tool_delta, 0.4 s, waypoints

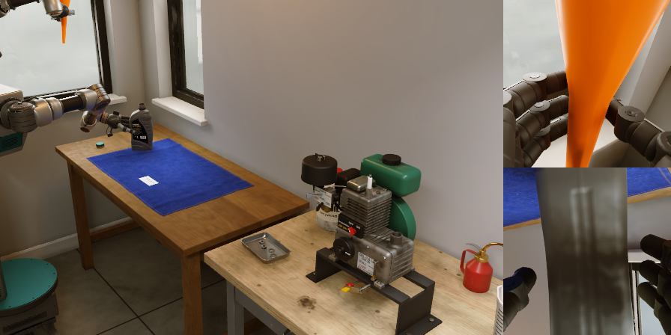R -605 944 2704, 93 36 3, -3 0 100, 89, tips 0 -54 145, 23 52 147, 0 52 147, -23 52 147. L -943 379 2826, -11 27 95, 99 0 12, 25, tips 0 22 144, 23 -22 146, 0 -20 146, -23 -21 146. Base. Camera 1060, 0 40 92, 100 0 0

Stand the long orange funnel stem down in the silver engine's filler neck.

R495499516500500500499t500502500i500498500m500498500r500498500 L500500500500500500485t500478492i500515495m500513496r500513496 B500500500
